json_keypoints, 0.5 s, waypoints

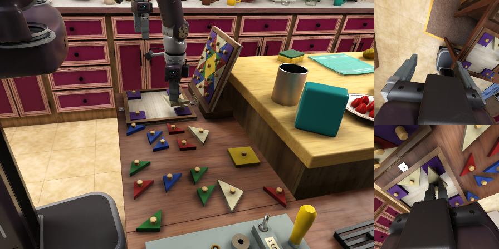R 452 -72 74, 0 -1 -100, -53 -85 1, 12. L 450 283 196, 1 0 -100, 0 -100 0, 94. Base. Camera 132 -820 502, 37 74 -55, 91 -42 5
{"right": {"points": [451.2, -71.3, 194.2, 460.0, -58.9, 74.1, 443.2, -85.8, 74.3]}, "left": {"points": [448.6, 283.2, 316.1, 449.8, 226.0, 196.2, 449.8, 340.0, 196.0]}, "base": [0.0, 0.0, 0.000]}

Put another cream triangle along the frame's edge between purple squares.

{"right": {"points": [435.7, 48.8, 189.3, 437.0, 58.9, 69.3, 435.2, 38.7, 69.3]}, "left": {"points": [448.5, 283.9, 316.0, 449.7, 226.5, 196.2, 449.8, 340.5, 195.8]}, "base": [-0.2, 0.0, 0.000]}
